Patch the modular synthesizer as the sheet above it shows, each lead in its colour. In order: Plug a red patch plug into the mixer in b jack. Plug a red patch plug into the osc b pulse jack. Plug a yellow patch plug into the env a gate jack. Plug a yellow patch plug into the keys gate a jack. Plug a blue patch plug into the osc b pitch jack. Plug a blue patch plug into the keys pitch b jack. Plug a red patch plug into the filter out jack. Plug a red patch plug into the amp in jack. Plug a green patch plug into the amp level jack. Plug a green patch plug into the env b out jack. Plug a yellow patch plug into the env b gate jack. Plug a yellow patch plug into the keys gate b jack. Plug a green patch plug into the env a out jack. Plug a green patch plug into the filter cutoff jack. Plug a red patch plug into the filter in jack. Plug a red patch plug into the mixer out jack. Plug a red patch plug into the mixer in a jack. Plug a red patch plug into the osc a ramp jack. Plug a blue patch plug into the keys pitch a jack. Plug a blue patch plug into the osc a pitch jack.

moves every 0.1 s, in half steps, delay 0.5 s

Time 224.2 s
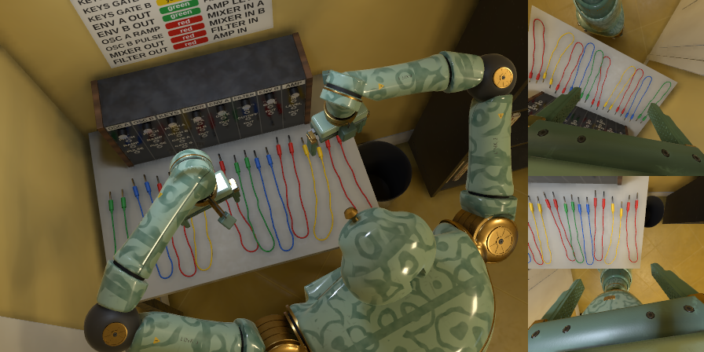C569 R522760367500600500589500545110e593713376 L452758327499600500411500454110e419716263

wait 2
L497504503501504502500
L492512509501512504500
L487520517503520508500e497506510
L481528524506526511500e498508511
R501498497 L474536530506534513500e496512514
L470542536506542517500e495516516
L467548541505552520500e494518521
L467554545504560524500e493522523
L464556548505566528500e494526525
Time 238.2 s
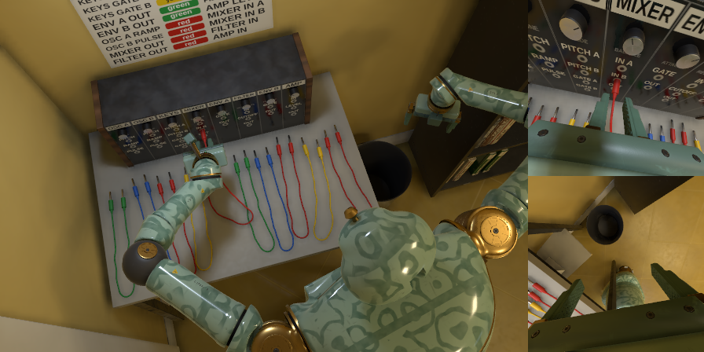C569 R596829410500600500597500475110e649753366 L435818393481564575597500524023e418749292

L519540445498488501500
L512534466497490499500
L505526490
L499518503500498500500
hold
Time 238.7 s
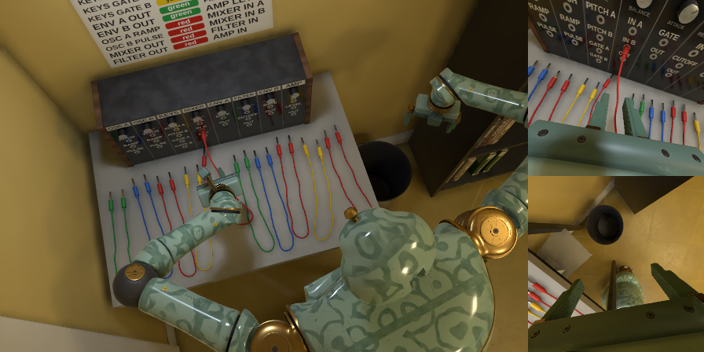C569 R596829410500600500597500475110e649753366 L443826372472564572593500536023e414758284

hold
hold
hold
L494500500500504500500
L486498503500510500500
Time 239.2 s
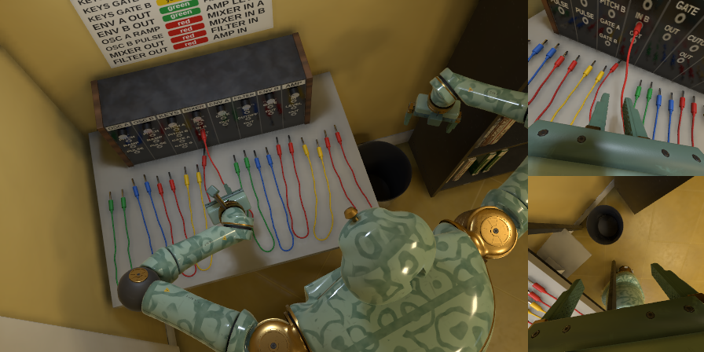C569 R596829410500600500597500475110e649753366 L444833367468564570591500541023e415763285

L474496505500518500500
L466496505500524500500
L457496504500530500500
L451494506502534499500e484484448
L453498510502532499500e488486460
L460504514500528500500e496490482
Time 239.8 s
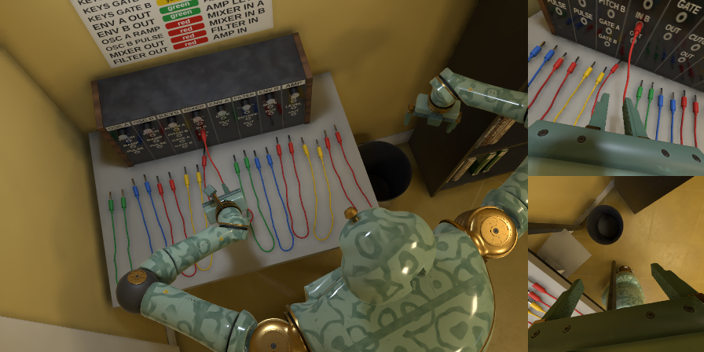C569 R596830410500600500597500475110e649753366 L442833367473564572594500535023e413761282

L470514525500522500500e503498508
L480524534500516500500
L490536544
L496542550
L500542549
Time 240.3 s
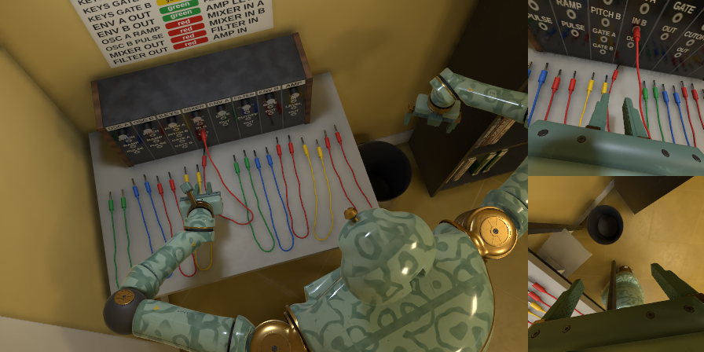C569 R596829410500600500597500475110e649753366 L430833370493564576600500509023e410757272

L500538542
L500526532
L500516519
L501508508
hold
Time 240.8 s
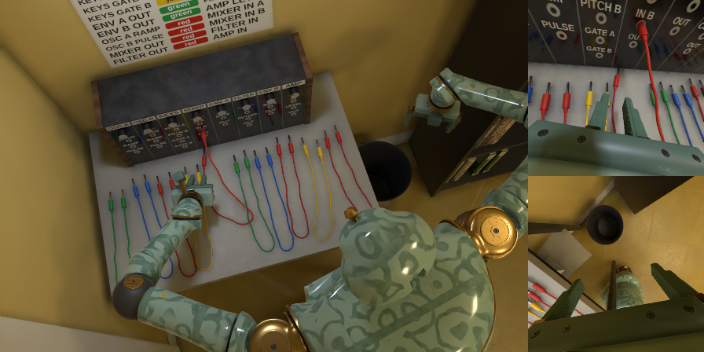C569 R596830410500600500597500475110e649753366 L427842381499564576600500501023e414762283

hold
hold
hold
L500502506500500500497
L501506515
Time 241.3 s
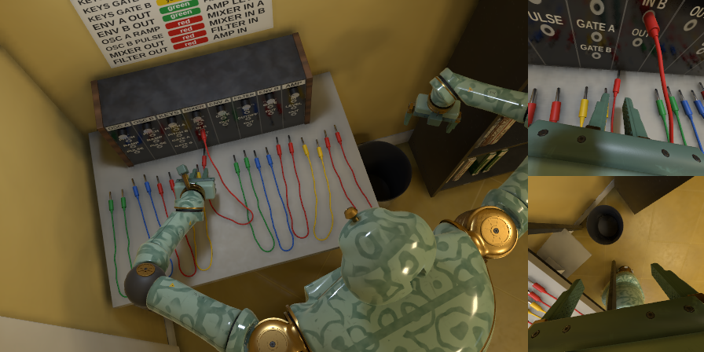C569 R596829410500600500597500475110e649753366 L427846386499564577600500502023e417766288

L501514529
L501520540
L502524542
L500526538
L500528530500498500500
L499524522
L499518511
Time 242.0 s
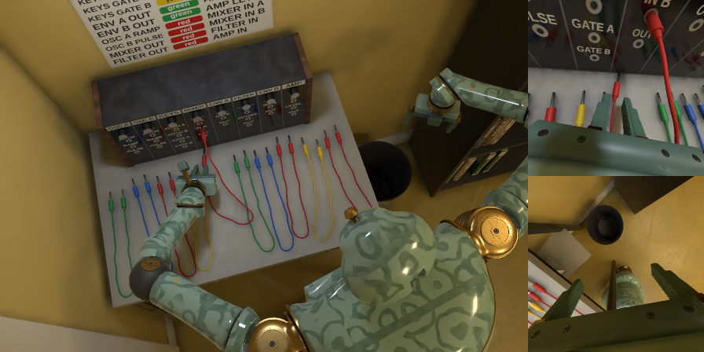C569 R596829410500600500597500475110e649753366 L427849392499564577600500502020e420769293

L499510504
L501504502
hold
L500502500
R500500500 L500502500500500500479
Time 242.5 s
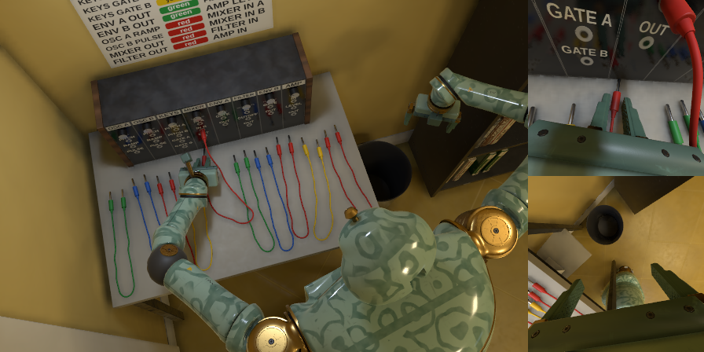C569 R596830410500600500597500475110e649753366 L427855399498564577600500502020e426775300

hold
hold
hold
hold
L503500497
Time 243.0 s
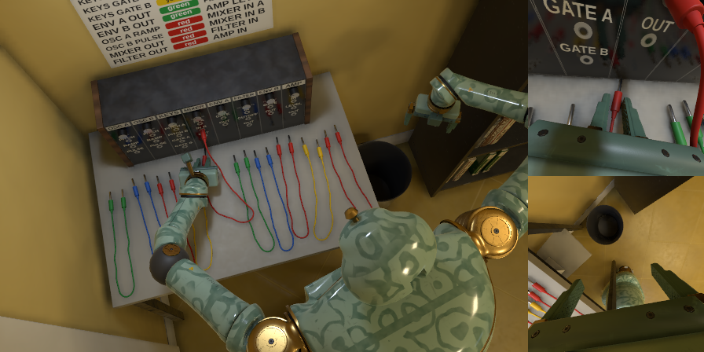C569 R596829410500600500597500475110e649753366 L427856400498564577600500502018e427775300

L505498490
L504490475
L502480463
L502464451
L501454441
L499440430
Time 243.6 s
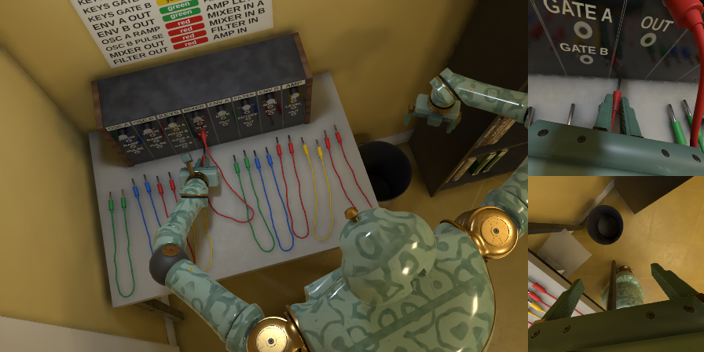C569 R596830410500600500597500475110e649753366 L428856399498564577600500502012e426775299

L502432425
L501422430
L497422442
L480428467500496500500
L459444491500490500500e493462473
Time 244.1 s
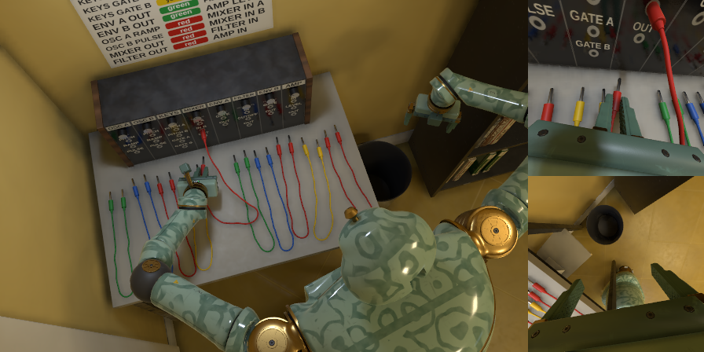C569 R596830410500600500597500475110e649753366 L428847385498564577600500503012e416767287

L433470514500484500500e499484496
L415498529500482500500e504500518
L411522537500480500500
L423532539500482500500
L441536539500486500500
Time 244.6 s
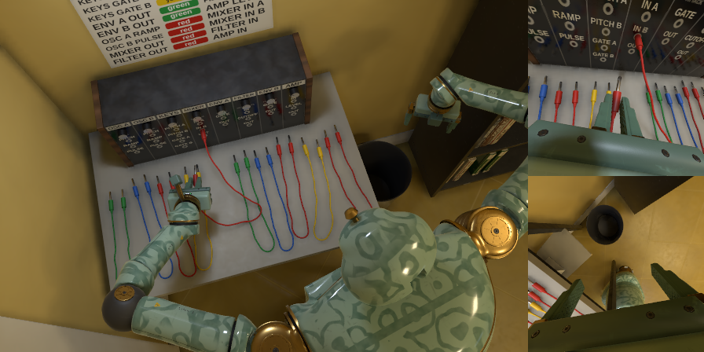C569 R596829410500600500597500475110e649753366 L424829373495564577600500506013e410752273

L460532537500492500500
L480522528
L492512520
L497504510
hold
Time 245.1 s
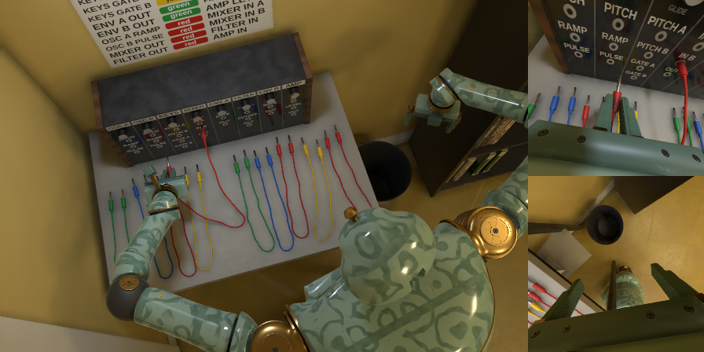C569 R596829410500600500597500475110e649753365 L404833383484564575598500521012e413756282

L502500499
hold
hold
L499498503500498500500
L496498508
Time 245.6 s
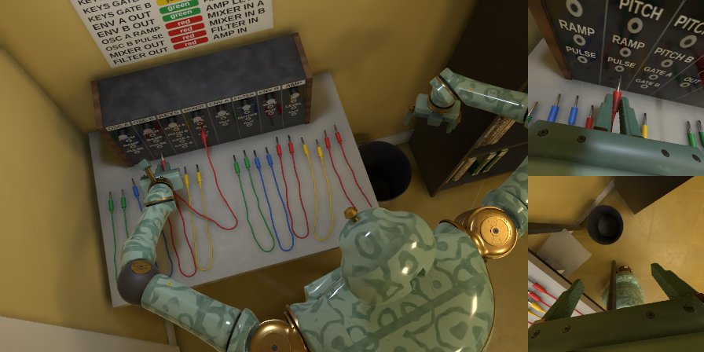C569 R596830410500600500597500475110e649753365 L401836388483564575597500522012e415758287

L493496515
L492496520500498500500
L491498522498498501500
L492500526
L491498530
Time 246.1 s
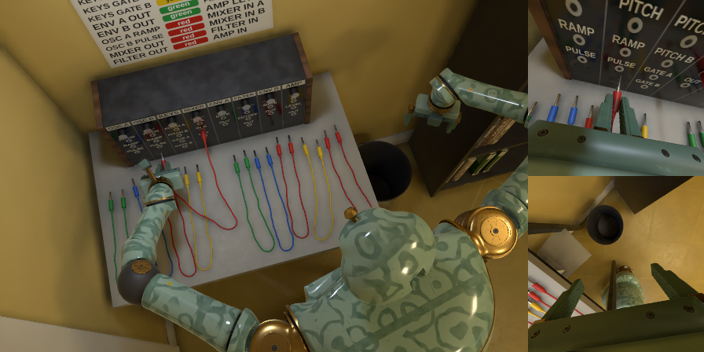C569 R596829410500600500597500475110e649753365 L401836388482564575597500523012e416758288

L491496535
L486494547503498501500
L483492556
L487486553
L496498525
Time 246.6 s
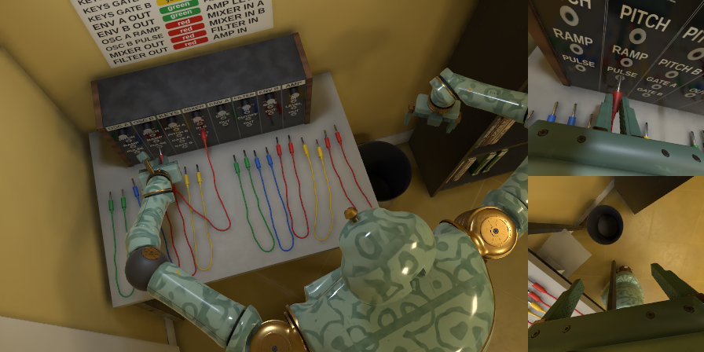C569 R596829410500600500597500475110e649753366 L399836393482565573597500524012e420757296

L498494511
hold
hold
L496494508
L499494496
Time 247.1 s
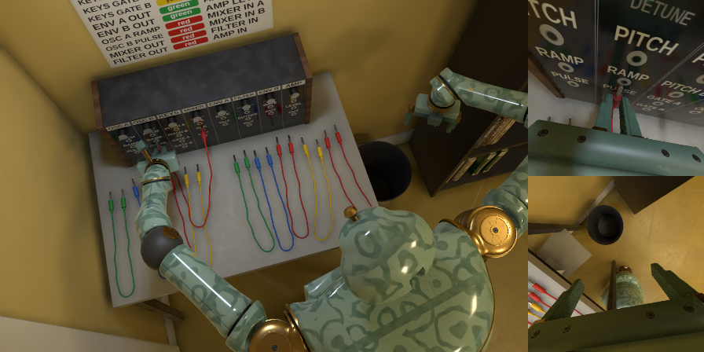C569 R596830410500600500597500475110e649753366 L397836401482565574597500524012e427758306

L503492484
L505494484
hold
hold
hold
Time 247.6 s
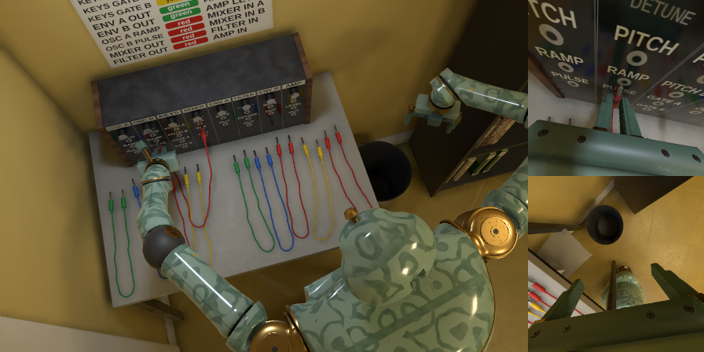C569 R596829410500600500597500475110e649753365 L397836401482565574597500524012e427758305

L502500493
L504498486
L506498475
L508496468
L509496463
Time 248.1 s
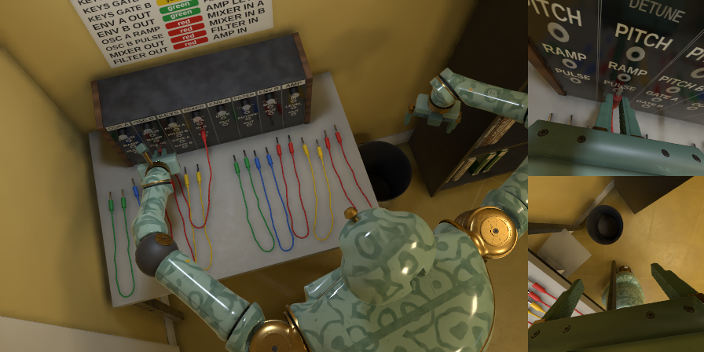C569 R596830410500600500597500475110e649753365 L398835399481564574597500524012e424757302

L509496465
L507498472
L506498481
L503500490502500499500
L501498497
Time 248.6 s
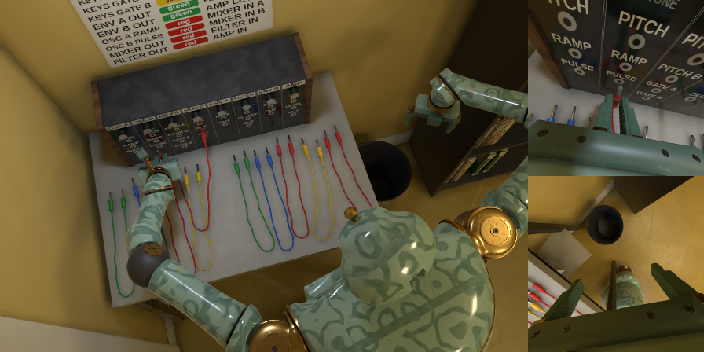C569 R596830410500600500597500475110e649753366 L399835393481565574597500525012e419757294

hold
hold
L499500504
L497500510500502500500
L494502515
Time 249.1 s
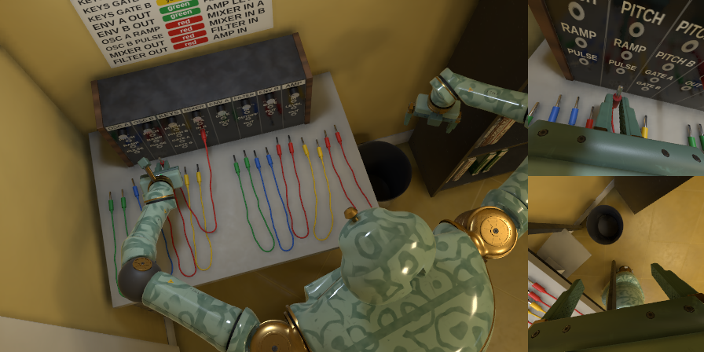C569 R596830410500600500597500475110e649753365 L400835388481564574597500524012e416758289

L494500519498502501500
L496500520
L496498518
L496500514
L497500510
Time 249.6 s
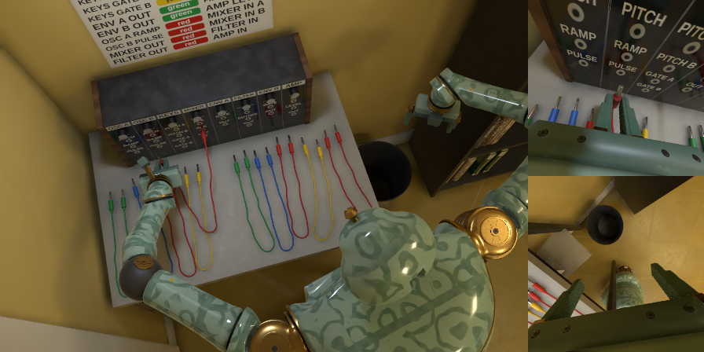C569 R596830410500600500597500475110e649753366 L399836390482564575597500524012e417757291

hold
hold
hold
hold
hold
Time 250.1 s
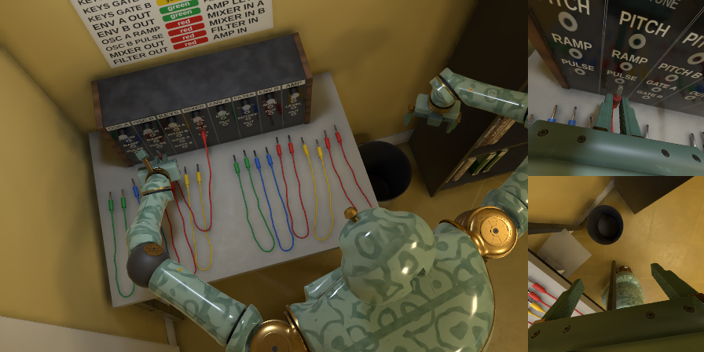C569 R596830410500600500597500475110e649753365 L398836395482565574597500523012e421757297

L501498497
hold
L499498498
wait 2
L502498493
L506498485
L505498477
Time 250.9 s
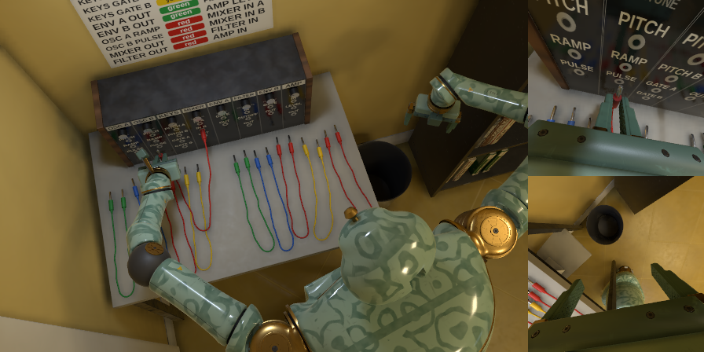C569 R596830410500600500597500475110e649753365 L398835395482565574597500523012e420757297

L508498474
L507498477
L504498482
L502498489
hold
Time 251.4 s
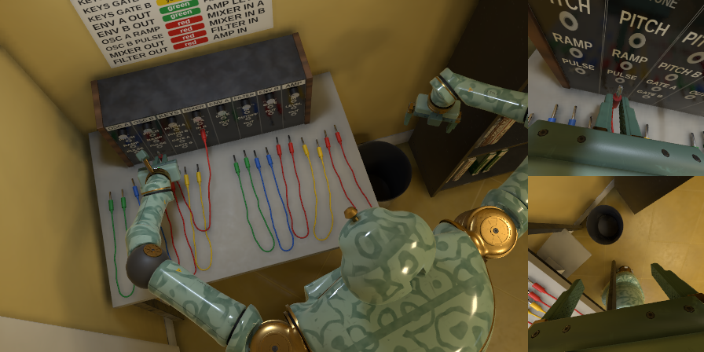C569 R596830410500600500597500475110e649753365 L399835393482565574597500523012e419757294

hold
hold
L509502495502502499500
L518506490502504499500
L531510481500506500500
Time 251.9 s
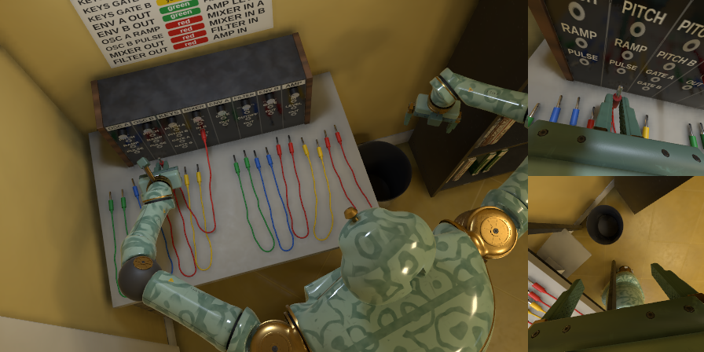C569 R596830410500600500597500475110e649753365 L400835388482565574597500523012e416757289

L544512474500510500500
L553516469501512502500
L559518467503512501500
L561520469502512499500
L562520472502510499500
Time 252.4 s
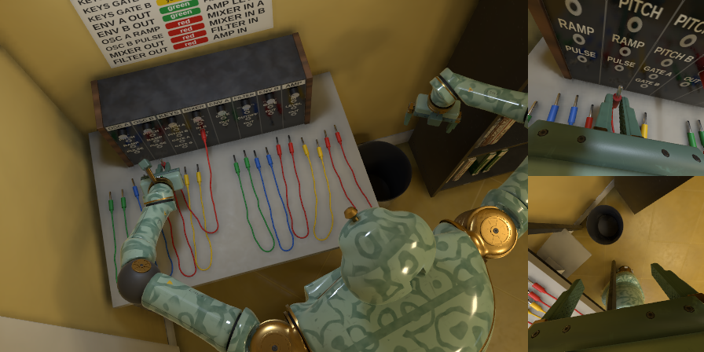C569 R596830410500600500597500475110e649753365 L402836387484564575598500521012e415758286

L561518479500508500500
L561518486
L556518491
L550520498
L537522504
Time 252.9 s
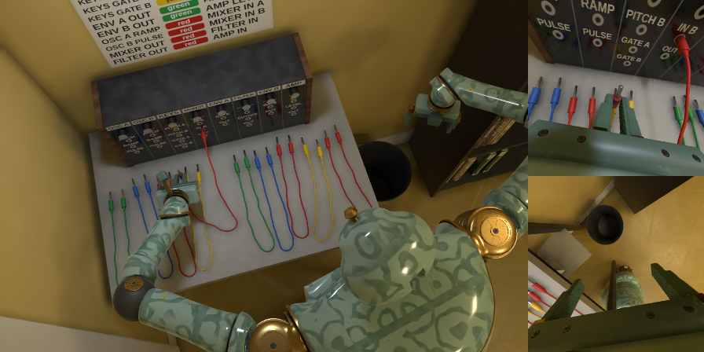C569 R596829410500600500597500475110e649753365 L417842379491564576599500512012e412764278

L525524511
L510524518
L503526522
L501528523
L501530521
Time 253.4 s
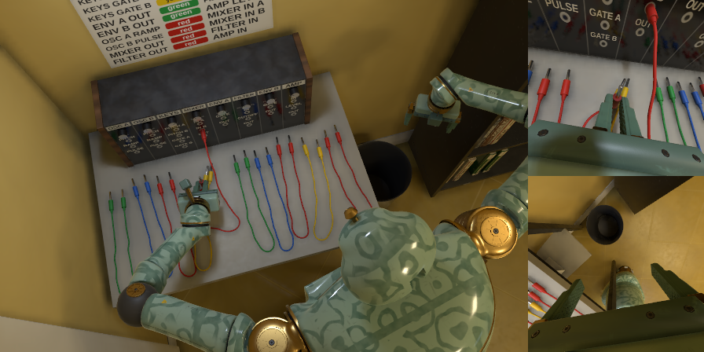C569 R596829410500600500597500475110e649753366 L431846376492564577600501509012e414770278

L497530516
L500528513
L500528506
L499524503497500497510
L501522502497500497508
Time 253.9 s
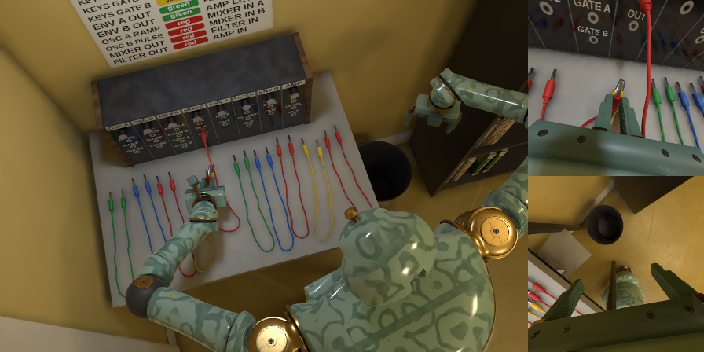C569 R596830410500600500597500475110e649753366 L433851381493563577600501509013e417774284

hold
hold
hold
L501522496
L501520489
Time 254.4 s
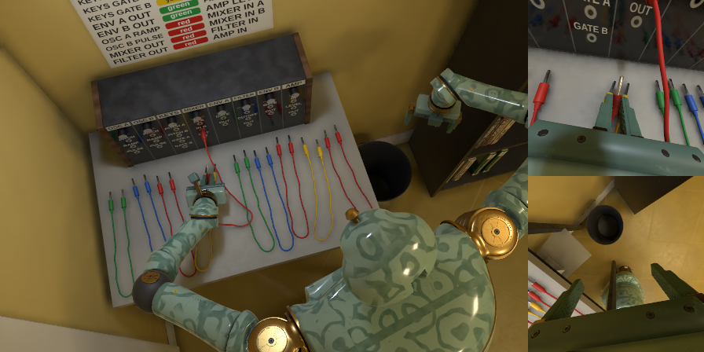C569 R596829410500600500597500475110e649753365 L432853384493563577600501509023e418776286

L503520484
L502520482
L500520483
hold
hold
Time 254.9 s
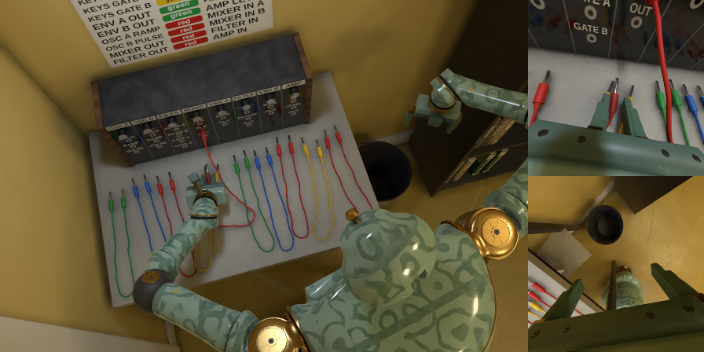C569 R596830410500600500597500475110e649753365 L432853384492563578600501509021e418776285

hold
L495514487
L498508488
L499496490
L501482489497498497503
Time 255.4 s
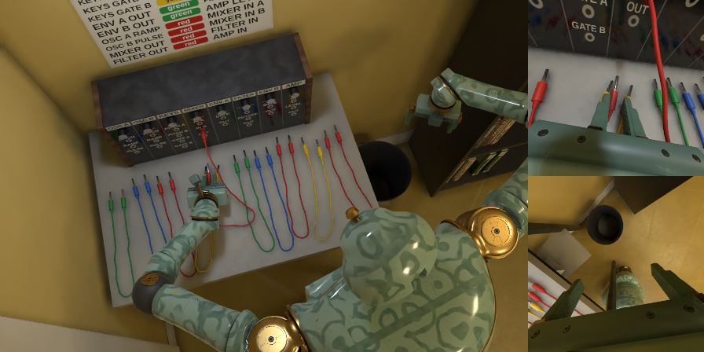C569 R596830410500600500597500475110e649753365 L433853383493562578600501508020e417777284

L501470485
L504468475
L505472465
L505478460
L504486467
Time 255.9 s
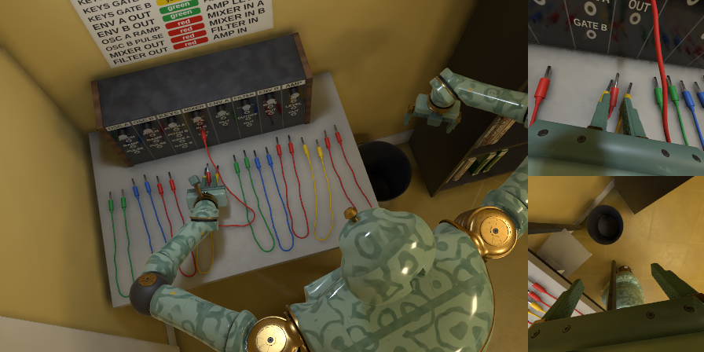C569 R596830410500600500597500475110e649753366 L433852381493564577600500509023e416774283

L503490478
L501494489
L501498496
hold
hold
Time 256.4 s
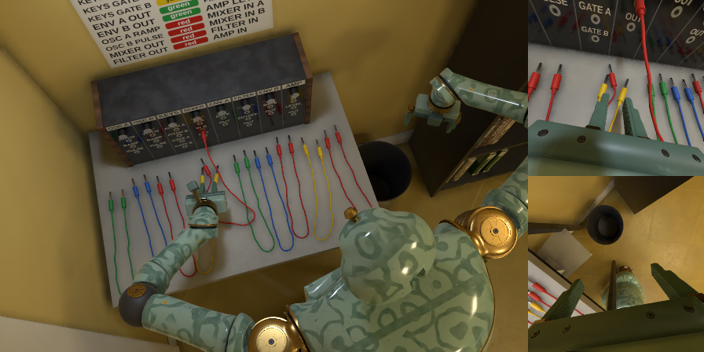C569 R596829410500600500597500475110e649753365 L434845373493564577600500509023e413770276

L500500500500500500490
L498500507
L498502518500498500500
L495504534500494500500
L493506547500490500500
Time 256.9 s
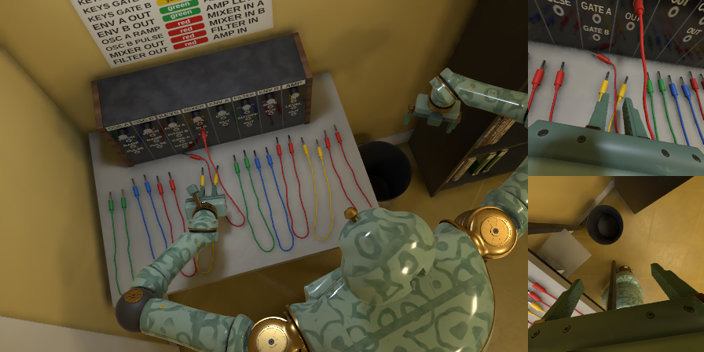C569 R596829410500600500597500475110e649753365 L434845372493564577600500509023e412769275

L490508556500490500500
L489512561498490501500
L490516558500492500500
L490520552500494500500
L491526543
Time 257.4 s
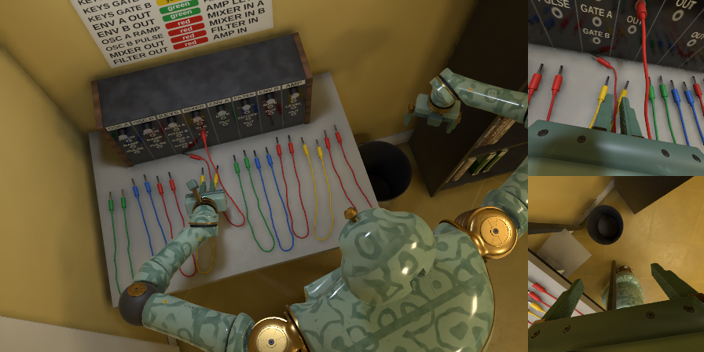C569 R596829410500600500597500475110e649753365 L433846378490564576599500513013e414770281

L492530539
L493528530
L495524523
L496518514
L498510507
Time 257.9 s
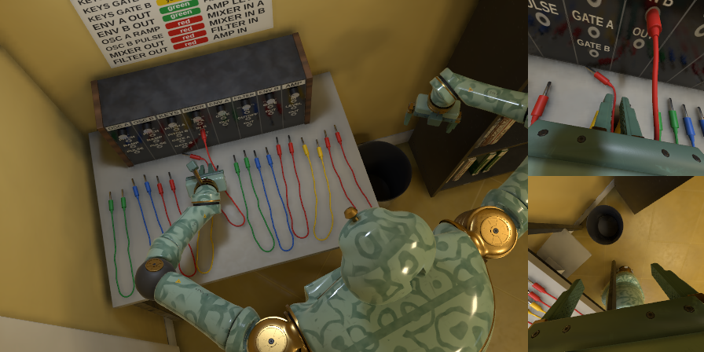C569 R596829410500600500597500475110e649753365 L431850393486564575598500519013e421774294

hold
L500500500
L500500500
L500500500500500500486
hold
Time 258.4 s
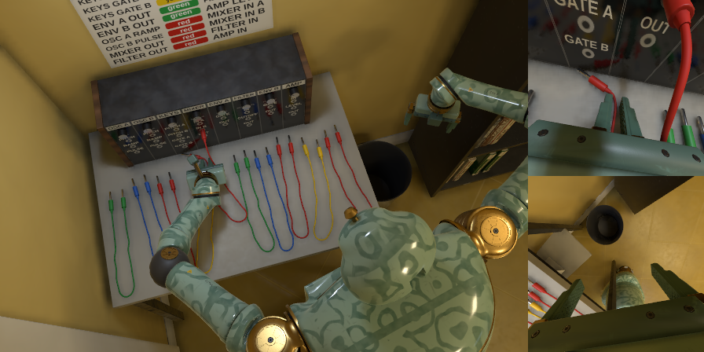C569 R596830410500600500597500475110e649753365 L429856399486564575598500519013e427778299

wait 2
L501500497
L502498495
L502496489
L502494482
L502494476
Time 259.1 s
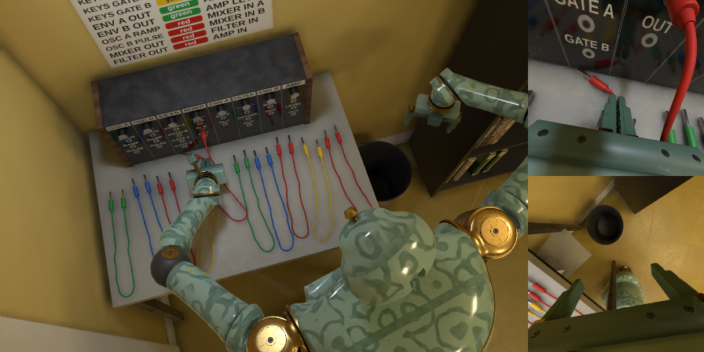C569 R596830410500600500597500475110e649753365 L429856399486564575598500519002e427778299

L505496473
L505498471
L507498470
L505498473
L504496475
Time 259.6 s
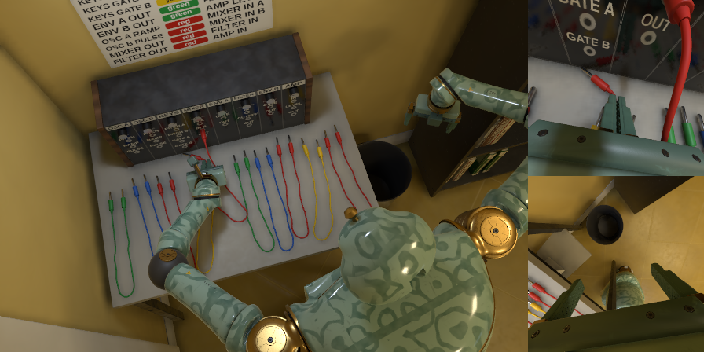C569 R596830410500600500597500475110e649753365 L430855396486564575598500519002e424777296

L504496480
L501498485
L501500491
hold
hold
